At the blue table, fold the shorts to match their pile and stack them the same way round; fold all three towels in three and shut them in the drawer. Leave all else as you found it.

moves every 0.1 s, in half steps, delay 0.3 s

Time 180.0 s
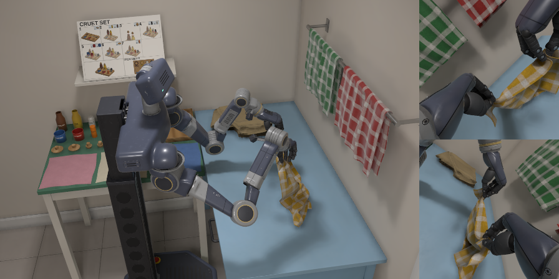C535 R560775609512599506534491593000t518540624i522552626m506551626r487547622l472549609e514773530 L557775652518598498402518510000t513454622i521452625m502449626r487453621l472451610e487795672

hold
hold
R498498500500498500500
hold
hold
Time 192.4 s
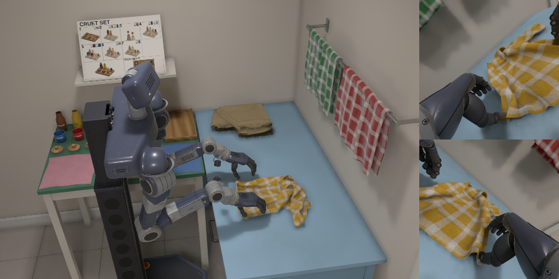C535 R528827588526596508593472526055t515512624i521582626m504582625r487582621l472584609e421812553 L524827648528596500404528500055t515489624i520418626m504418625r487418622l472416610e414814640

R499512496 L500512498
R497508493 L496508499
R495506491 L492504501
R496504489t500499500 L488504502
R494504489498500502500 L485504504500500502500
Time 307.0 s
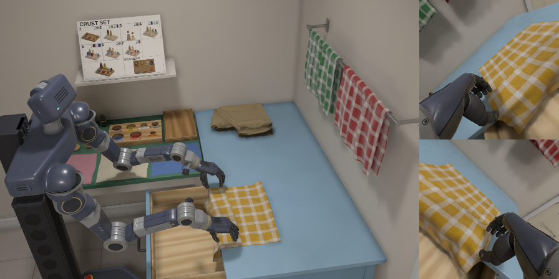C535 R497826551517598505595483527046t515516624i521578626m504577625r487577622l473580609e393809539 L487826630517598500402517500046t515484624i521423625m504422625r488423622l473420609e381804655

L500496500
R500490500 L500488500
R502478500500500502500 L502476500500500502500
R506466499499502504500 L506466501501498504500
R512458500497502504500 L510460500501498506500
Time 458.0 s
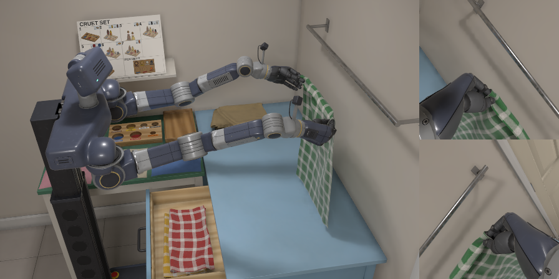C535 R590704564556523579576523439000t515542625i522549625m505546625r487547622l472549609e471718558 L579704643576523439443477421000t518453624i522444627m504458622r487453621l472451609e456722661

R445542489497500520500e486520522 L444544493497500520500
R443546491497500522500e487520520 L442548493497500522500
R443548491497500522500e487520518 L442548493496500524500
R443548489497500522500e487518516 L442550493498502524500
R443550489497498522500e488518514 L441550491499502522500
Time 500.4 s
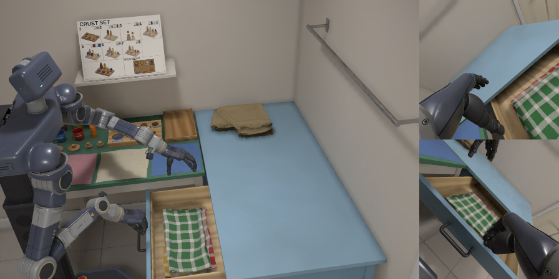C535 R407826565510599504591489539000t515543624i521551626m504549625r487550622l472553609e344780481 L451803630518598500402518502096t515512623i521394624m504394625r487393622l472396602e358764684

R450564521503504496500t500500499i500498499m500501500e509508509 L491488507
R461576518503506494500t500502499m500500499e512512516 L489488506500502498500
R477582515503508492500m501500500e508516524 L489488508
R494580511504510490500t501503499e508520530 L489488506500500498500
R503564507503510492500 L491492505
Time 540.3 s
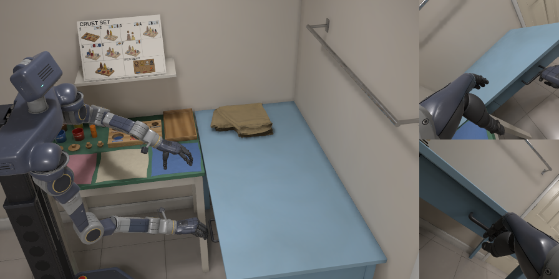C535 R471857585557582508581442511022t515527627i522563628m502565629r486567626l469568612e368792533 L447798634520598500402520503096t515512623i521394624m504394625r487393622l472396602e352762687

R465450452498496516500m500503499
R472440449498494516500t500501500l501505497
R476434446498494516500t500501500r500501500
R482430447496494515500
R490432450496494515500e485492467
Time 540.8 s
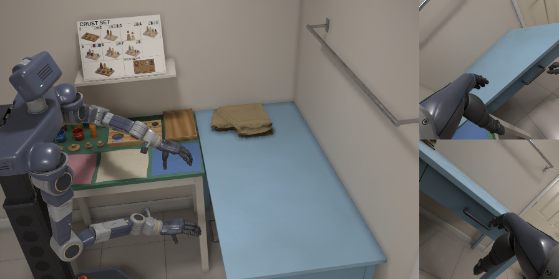C535 R456847574548587508586451514096t515487623i521605625m504606626r487606622l471603603e354793515 L447798633520598500402520503096t515512623i521394624m504394625r487393622l472396602e352762687

R495434453498494514500
R497434455498494514500
R499434455496496514500
R499432457496494512500
R501430458496494512500
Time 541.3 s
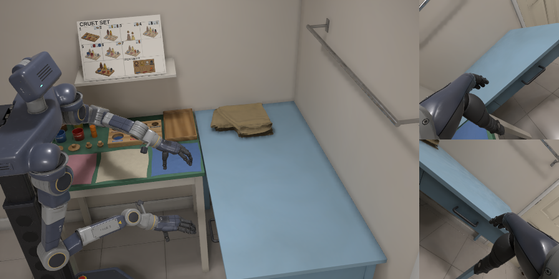C535 R452829560535594508591465520096t515488623i521605624m504607626r487607622l472603603e347791504 L447798633520598500402520503096t515512623i521394624m504394625r487393622l472396602e352762687

R502432460496496512500
R501446468498496510500
R501462478499496506500
R500480488
hold
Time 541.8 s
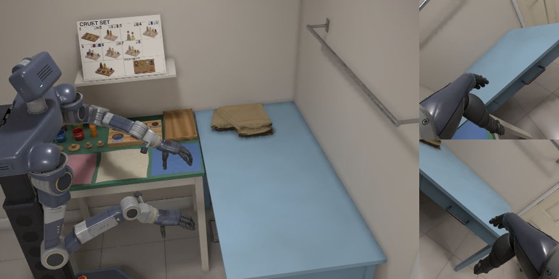C535 R452810548523597506594476525096t515488623i521605624m504607626r487607622l472603603e348792508 L447798633520598500402520503096t515512623i521394624m504394625r487393622l472396602e352762687

hold
hold
hold
hold
hold
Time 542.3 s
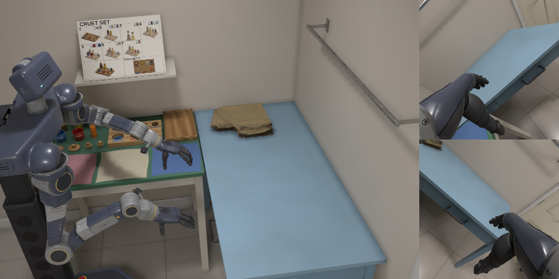C535 R452805546520598506594479527096t515488623i521605624m504607626r487607622l472603603e350793512 L447798633520598500402520503096t515512623i521394624m504394625r487393622l472396602e352762687

hold
hold
hold
hold
hold
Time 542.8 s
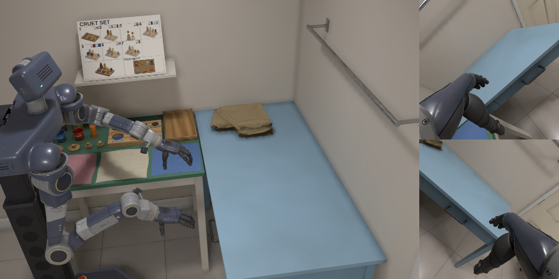C535 R452805546520598506594479527096t515488623i521605624m504607626r487607622l472603603e350793512 L447798633520598500402520503096t515512623i521394624m504394625r487393622l472396602e352762687

hold
hold
hold
hold
hold
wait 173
done
